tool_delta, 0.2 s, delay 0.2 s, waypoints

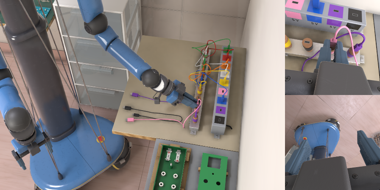R -408 1165 675, 0 100 0, -79 0 -62, 94. L 176 1307 1002, 81 55 -18, -21 0 -98, 11. Base. Camera 1387, -3 78 63, 100 3 0

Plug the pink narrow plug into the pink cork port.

R502499500500500500500 L490499507500496500489 B500500500
